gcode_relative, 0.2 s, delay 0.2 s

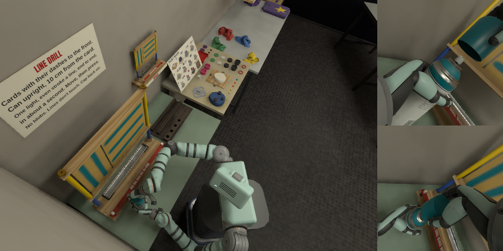R 593 -18 243, 0 0 -100, 100 5 0, 49, tips 13 10 104, 18 72 105, 3 72 105. L 601 -39 128, 41 -91 5, -91 -41 2, 57, tips 6 -3 104, 15 -84 106, 5 -61 105. Base. Camera 446 288 1481, -12 -53 -84, -99 7 10

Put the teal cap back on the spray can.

T1 G91 G1 X-1.3 Y0.1 Z-13.5 A-0.7 B0.6 C0.0 S34.4
T2 G91 G1 X0.0 Y0.0 Z0.0 A0.0 B0.0 C0.0 S42.1
